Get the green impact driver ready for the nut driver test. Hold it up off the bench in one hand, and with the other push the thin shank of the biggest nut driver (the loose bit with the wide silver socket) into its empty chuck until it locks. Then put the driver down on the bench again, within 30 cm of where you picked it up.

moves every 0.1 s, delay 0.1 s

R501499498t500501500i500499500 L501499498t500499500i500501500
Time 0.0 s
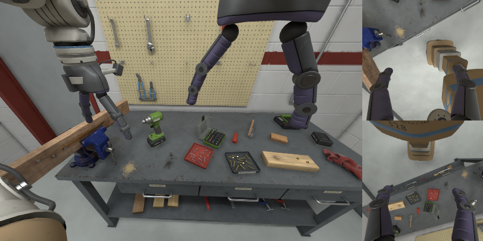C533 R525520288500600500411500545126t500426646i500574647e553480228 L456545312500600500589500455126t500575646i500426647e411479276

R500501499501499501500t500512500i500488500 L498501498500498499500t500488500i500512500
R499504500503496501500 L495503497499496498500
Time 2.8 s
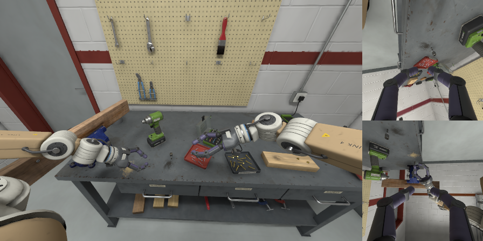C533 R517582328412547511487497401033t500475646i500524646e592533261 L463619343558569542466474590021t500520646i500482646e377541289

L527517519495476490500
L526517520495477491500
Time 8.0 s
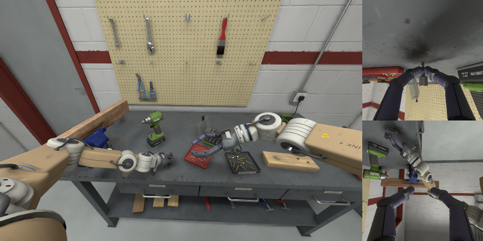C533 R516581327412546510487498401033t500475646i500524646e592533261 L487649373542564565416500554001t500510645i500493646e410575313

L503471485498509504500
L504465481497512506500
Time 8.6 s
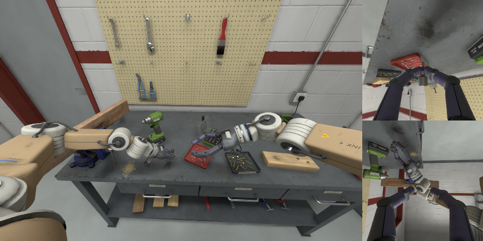C533 R516581327412546510487498401033t500475646i500524646e592533261 L490630362548572550433494574001t500510645i500493646e403562315

L506460474495521511500e509473512
L507462474494520510500e514473513
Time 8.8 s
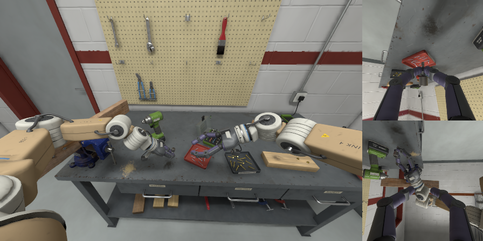C533 R516581327412546510487498401033t500475646i500524646e592533261 L491620356550578537448492585001t500510645i500493646e403556317

L508461473494521510500
L508462472495521511500
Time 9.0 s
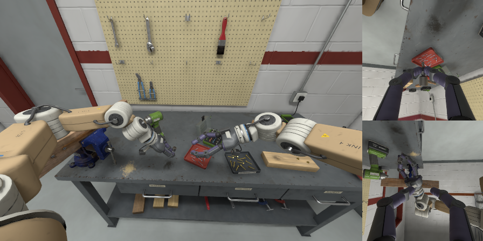C533 R516581327412546510487498401033t500475646i500524646e592533261 L492614351549582529459492591001t500510645i500493646e406550319

L510461471495521511500e526470514
L512464470494520511500e529462512
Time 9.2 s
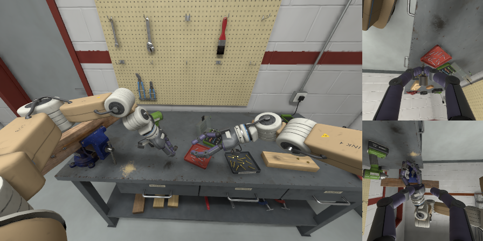C533 R516581327412546510487498401033t500475646i500524646e592533261 L494606346547586519474493596001t500510645i500492646e410545322

L514467469494520511500e532458509
L514474473495518509500e532463505
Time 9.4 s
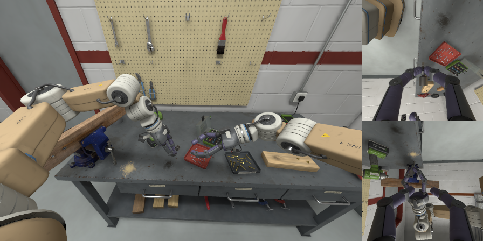C533 R516581327412546510487498401033t500475646i500524646e592533261 L497597338541591507492496600001t500510645i500493646e415537324

L513481478496515508500e529471503
L510490485497510505500e522481501
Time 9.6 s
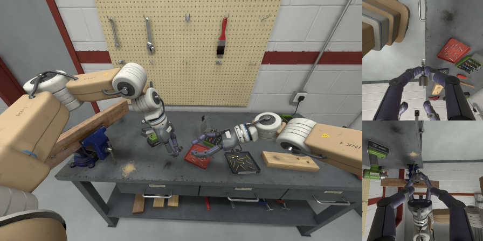C533 R516581327412546510487498401033t500475646i500524646e592533261 L499592332535594499505499600001t500510645i500493646e421529325

L508495491498506502500
L504497495499503501500
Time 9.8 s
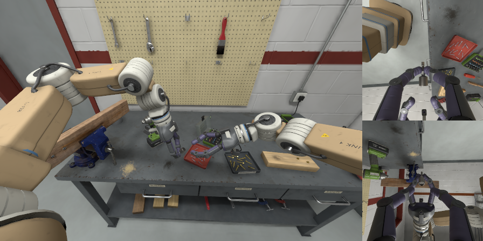C533 R516581327412546510487498401033t500475646i500524646e591533261 L501591330532595495512501599001t500510645i500493646e426524325

hold
hold
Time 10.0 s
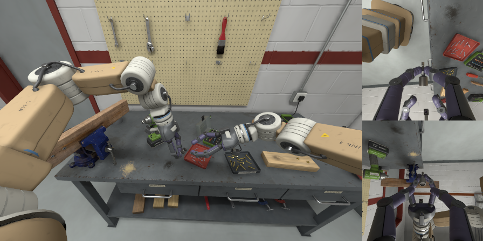C533 R516581327412546510487498401033t500475646i500524646e592533261 L502590329531595494513502599001t500510645i500493646e427523325

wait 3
R497501498501500501500t500501500
R493504499501500502500t500506498i500493498 L500499498
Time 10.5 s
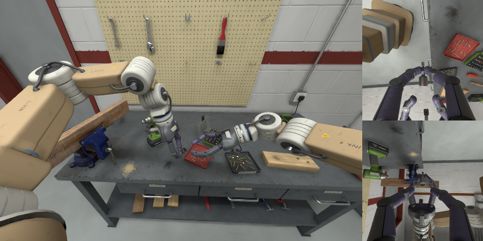C533 R516581327412546510487498401033t500475646i500524646e592533261 L502590329531595494513502599001t500510645i500493646e428523325

R489506499501501503500t500503500i500497500
R486508499502501503500t500507498i500490497
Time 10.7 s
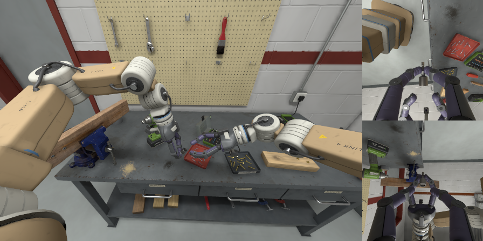C533 R515582328411545511487498401031t500476646i500524646e591534261 L502590329531595494513502599001t500510645i500493646e427523325

R486508499502500503500t500498501i500502501
R488506499t500505498i500492498 Li500514494
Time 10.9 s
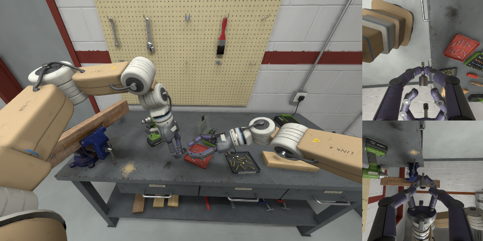C533 R512584328410542512486499401024t500479645i500520645e590536262 L502591329531595494513502599001t500510645i500493646e427523325

R492503499t500498501i500504502
R495501498500501500500
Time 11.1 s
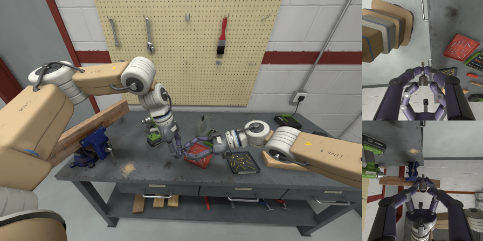C533 R509585328410541512487500401023t500479645i500519645e588539263 L502591329531595494513502599001t500510645i500492646e428523325

hold
hold
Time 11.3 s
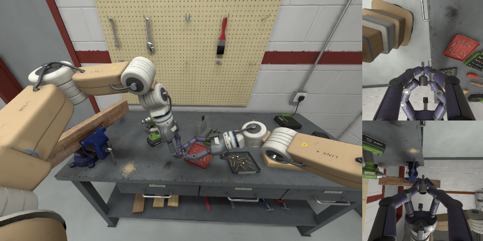C533 R507586328410541512486500401023t500480645i500519646e587539263 L502591329531595494513502599001t500510645i500492646e428523325

hold
hold
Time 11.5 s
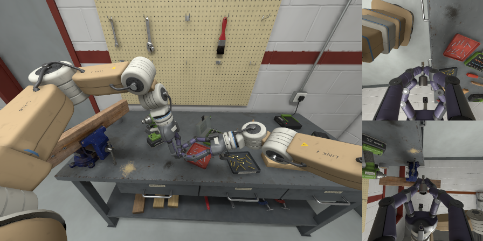C533 R507586328410541513486499401026t500479646i500521647e587539263 L502591329531595494513502599001t500510645i500492646e428523325

Rt500504500i500495500
hold
Rt500504500i500495500
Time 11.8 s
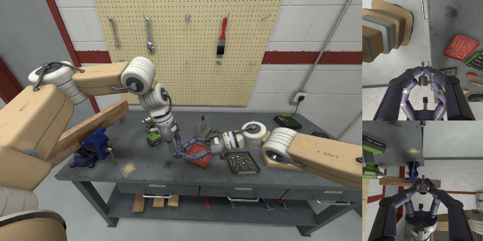C533 R507586328410541513486499401023t500480646i500520647e587539263 L502591329531595494513502599001t500510645i500492646e428523325

Rt500504500i500495500
Rt500504500i500495500
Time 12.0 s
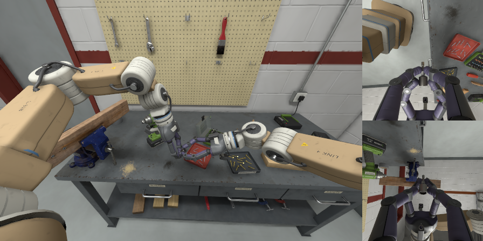C533 R507586328410541513486499401018t500482646i500517647e587539263 L502591329531595494513502599001t500510645i500492646e428523325

Rt500504500i500498500
Rt500504498i500492497
